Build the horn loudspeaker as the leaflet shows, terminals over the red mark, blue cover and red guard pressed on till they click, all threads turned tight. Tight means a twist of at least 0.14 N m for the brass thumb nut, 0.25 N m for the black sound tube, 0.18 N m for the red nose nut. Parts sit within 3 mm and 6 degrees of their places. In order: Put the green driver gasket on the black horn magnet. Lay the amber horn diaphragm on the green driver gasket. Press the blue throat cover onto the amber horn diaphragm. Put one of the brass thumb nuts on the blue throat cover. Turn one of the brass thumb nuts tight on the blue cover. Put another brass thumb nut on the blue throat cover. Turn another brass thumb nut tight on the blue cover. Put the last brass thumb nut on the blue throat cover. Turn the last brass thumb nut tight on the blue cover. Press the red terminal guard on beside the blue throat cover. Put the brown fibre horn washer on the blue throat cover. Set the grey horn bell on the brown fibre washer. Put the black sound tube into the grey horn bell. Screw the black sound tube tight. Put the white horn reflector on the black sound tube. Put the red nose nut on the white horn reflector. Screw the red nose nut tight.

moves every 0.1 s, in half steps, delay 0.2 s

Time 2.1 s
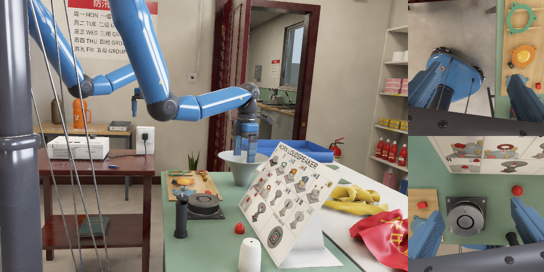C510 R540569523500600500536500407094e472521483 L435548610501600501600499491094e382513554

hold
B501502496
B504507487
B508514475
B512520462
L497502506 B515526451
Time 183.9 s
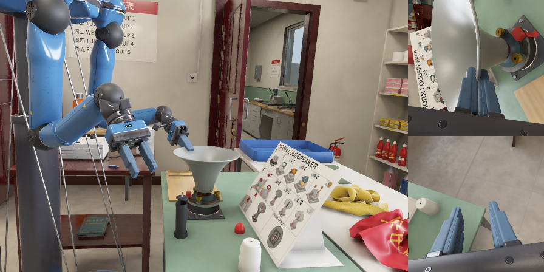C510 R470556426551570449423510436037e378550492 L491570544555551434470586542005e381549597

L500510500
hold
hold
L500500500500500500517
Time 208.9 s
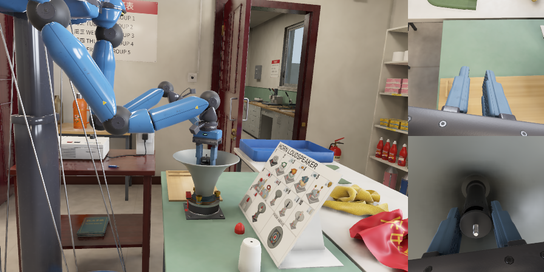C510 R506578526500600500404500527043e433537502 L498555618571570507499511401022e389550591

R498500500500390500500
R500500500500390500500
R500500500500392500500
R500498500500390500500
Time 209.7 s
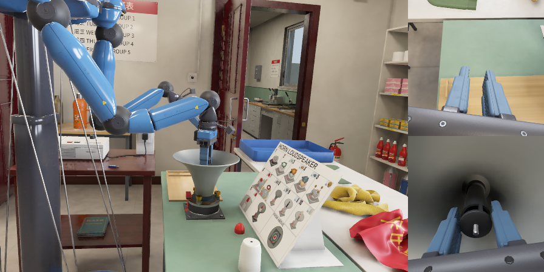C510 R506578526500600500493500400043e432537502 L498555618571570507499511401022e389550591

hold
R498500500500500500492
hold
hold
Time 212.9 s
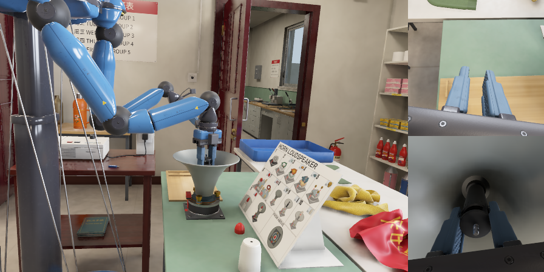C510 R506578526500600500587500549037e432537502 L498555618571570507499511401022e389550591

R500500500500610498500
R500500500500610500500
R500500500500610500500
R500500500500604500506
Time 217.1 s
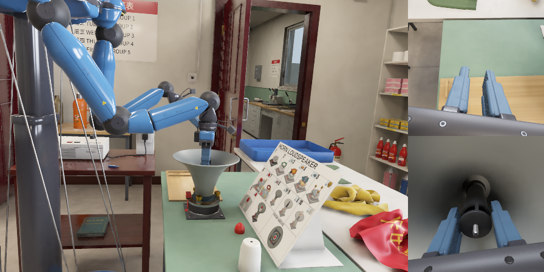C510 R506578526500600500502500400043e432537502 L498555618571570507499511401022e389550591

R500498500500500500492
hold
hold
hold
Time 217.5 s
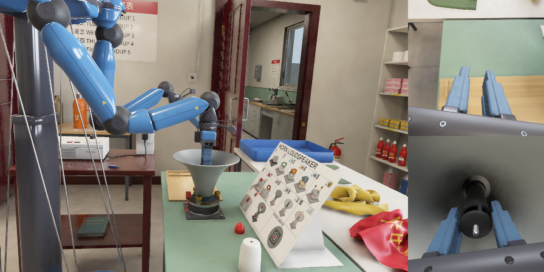C510 R506578526500600500512500401039e433537502 L498555618571570507499511401022e389550591

R498500500500508498500
R498500500500546498500
R498500500500588500500
R498500500500608500500
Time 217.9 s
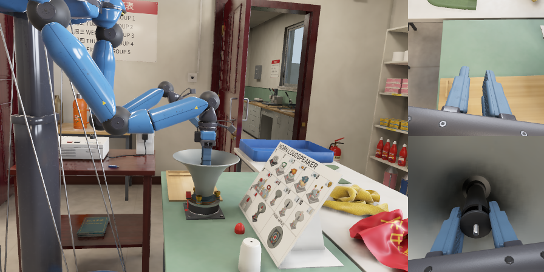C510 R506578526501600500505500400037e432537502 L498555618571570507499511401022e389550591

R498500500500610500500
R498500500502610500500
R498500500502610500500
R500500500500610500500
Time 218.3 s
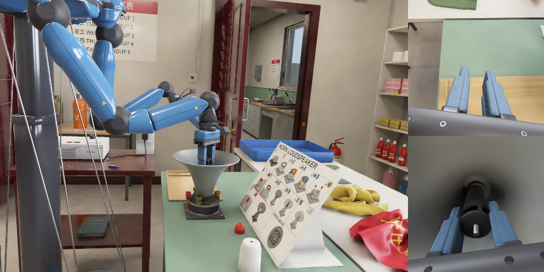C510 R506578526500600499432500427037e432537502 L498555618571570507499511401022e389550591

R498500500500610500500
R498500500500610500500
R500500500502610500500
R500500500502610500500
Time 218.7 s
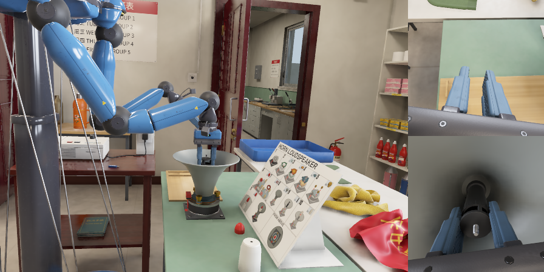C510 R506578526500600500400500502037e432537502 L498555618571570507499511401022e389550591

R498500500500612500500
R498500500500610500500
R500500500500610500500
R500500500500610500500
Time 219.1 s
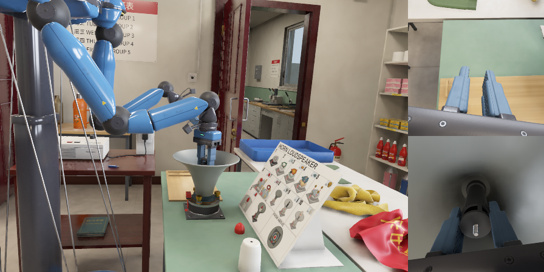C510 R506578526500600500434500576037e432537502 L498555618571570507499511401022e389550591

R500500500502610500500
R500500500502610500500
R500500500500610500500
R500500500500610500500
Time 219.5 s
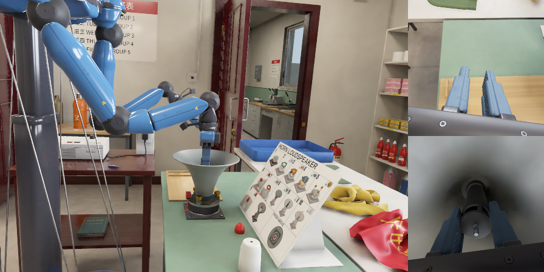C510 R506578526500600500512500599037e432537502 L498555618571570507499511401022e389550591

R500500500500610500500
R500500500500610500500
R500500500500610500500
R500500500500610500500
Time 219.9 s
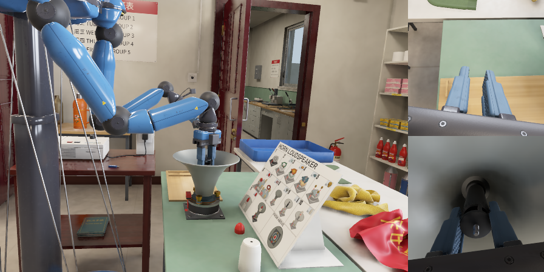C510 R506579526500600500582500558037e432537502 L498555618571570507499511401022e389550591

R500500500500610500500
R500500500500610500500
R500500500500610500500
R500500500500610500500
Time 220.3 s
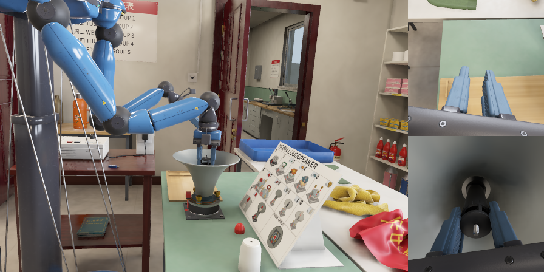C510 R506579526500600500598500478037e432537502 L498555618571570507499511401022e389550591

R500500500500604500505
R500500500500564500500
R500500500500522500500
hold
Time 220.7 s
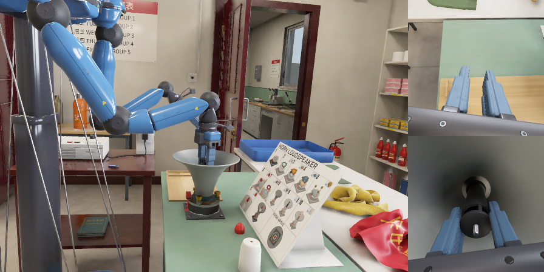C510 R506579526500600500555500416040e432537502 L498555618571570507499511401022e389550591

hold
hold
R498498500500458498500
R498500500500416498500
R500500500500402500500
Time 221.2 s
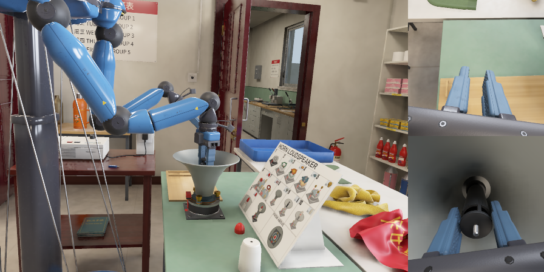C510 R506579526500600500555500417042e432537502 L498555618571570507499511401022e389550591

R500500500500402502500
R500500500500402500500
R500500500500402500500
R500500500500402500500
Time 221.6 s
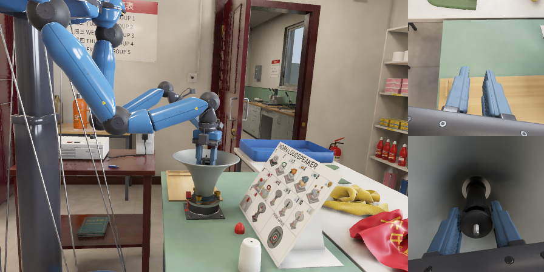C510 R506579526500600500599500484042e432537502 L498555618571570507499511401022e389550591

R500498500500402500500
R498498500500402500500
R500500500500400500500
R500500500500400500500
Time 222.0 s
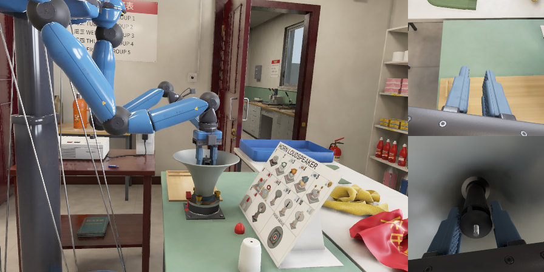C510 R506579526500600500588500547042e432537502 L498555618571570507499511401022e389550591

R500498500500402500500
R500498500500402500500
R500500500500402500500
R498500498500402500500
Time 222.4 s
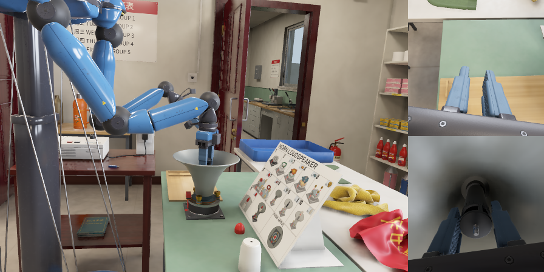C510 R506579526500600500532500595042e432537502 L498555618571570507499511401022e389550591

R498500498500408500500
R500500500500442500500
hold
hold
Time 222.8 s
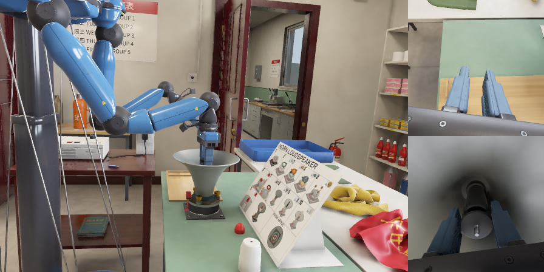C510 R506579526500600500464499593042e432537502 L498555618571570507499511401022e389550591

R500498500500500500493
hold
hold
hold
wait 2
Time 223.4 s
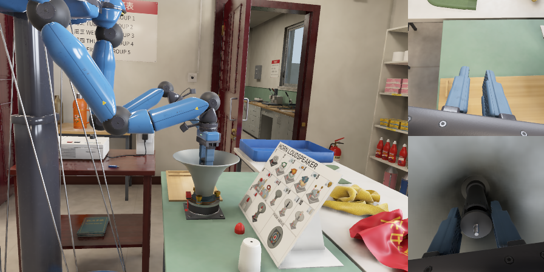C510 R506579526499600500461499592042e432537502 L498555618571570507499511401022e389550591

R500500500498508500500
R500500500500542500500
R500500500500580500500
R498500500500598500500
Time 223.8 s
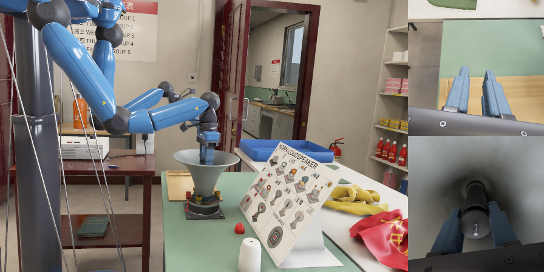C510 R506579526500600500467500594037e432537502 L498555618571570507499511401022e389550591

R498500500500600500500
R498500500500600500500
R498500500500600500500
R498500500500600500500
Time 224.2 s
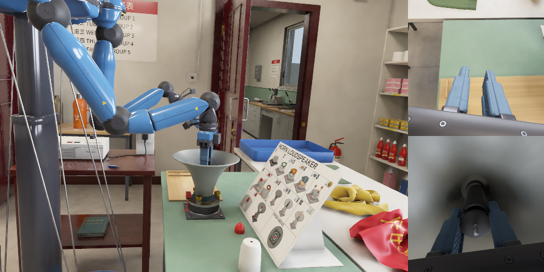C510 R506579526500600500538500593037e432537502 L498555618571570507499511401022e389550591

R498500500500600500500
R498500500500602500500
R498500500500600500500
R498500500500600500500
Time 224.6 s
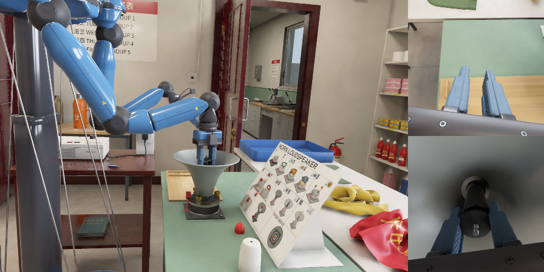C510 R506579526500600500591500541037e432537502 L498555618571570507499511401022e389550591

R500500500500600500500
R500500500500602500500
R500500500500594500500
R500500500500558500500
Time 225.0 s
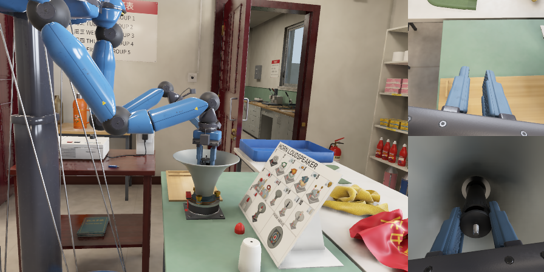C510 R506579526500600500591500458038e432537502 L498555618571570507499511401022e389550591

R500498500500522500500
R500498500500506500497
R498498498500500500492
hold
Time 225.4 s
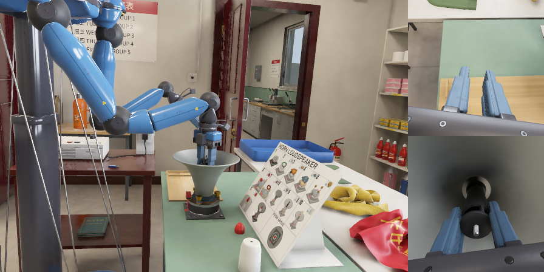C510 R506579526500600500577500436038e432537502 L498555618571570507499510401022e389550591

hold
hold
R500498498500504500504
R500498498500524500500
R498498498500542498500
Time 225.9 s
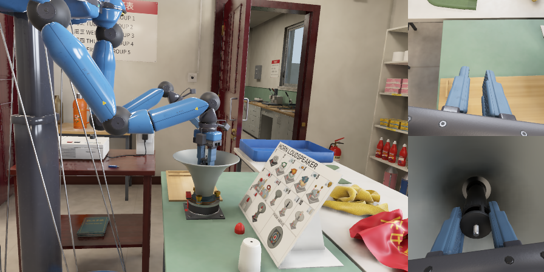C510 R506579526500600500577500436037e432537502 L498555619571570507499510401022e389550591

R498500498500534498500
hold
hold
hold
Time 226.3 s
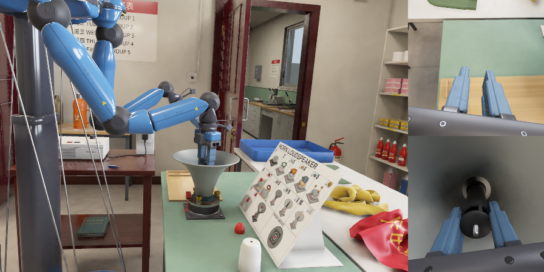C510 R506579526500600500564500423037e432537502 L498555618571570507499511401022e389550591

hold
hold
R500500498498504500511
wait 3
R500500500500502500500
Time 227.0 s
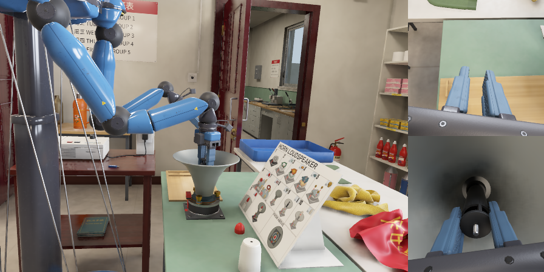C510 R506579526500600500562500422037e432537502 L498555618571570507499511401022e389550591

hold
R498486500501500496500
R498466500502500490500
R500450500505500485500
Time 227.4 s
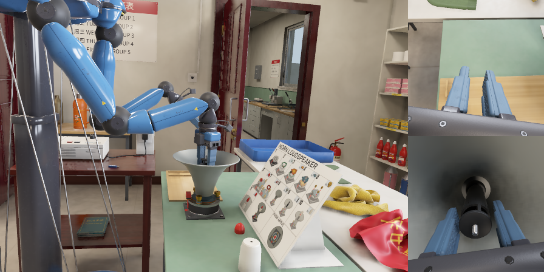C510 R506579526501600500562500421048e432537502 L498555618571570507499511401022e389550591

R500440498508502481500
R506440481506506477520
R514446458505510473500
R525460435503516472500
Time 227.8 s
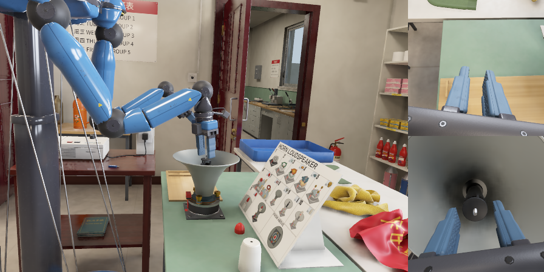C510 R507566524516599504559494420048e428540500 L498555618571570507499510401022e389550591

R530478416503522472500
R532492406505526474500
R535502403506526479500
R535508401506526481500
